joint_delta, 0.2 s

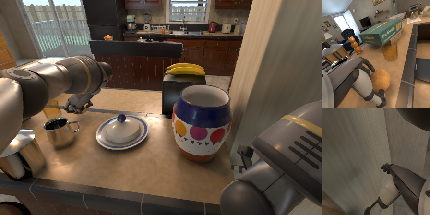R joints 114 19 -144 142 -125 106 57, 413 -199 1174, 82 -4 -58, -5 -100 0, 81, tips 12 -31 89, 17 110 90, 3 111 91, -11 111 88, -26 105 70. L joints 92 27 -119 38 79 -99 156, 630 429 1149, 21 28 -94, 77 -64 -1, 33, tips 13 -8 94, 13 -70 93, 6 -37 56, -8 -33 51, -18 -33 46. Torso joints 401. Camera 128 13 1525, 83 12 -55, 15 -99 0

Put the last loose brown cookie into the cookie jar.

Rt500500501i500500500m500500500r500500500l500500500 L549507506571480494408485t500495500i500505499m500500499r500500498l500500499
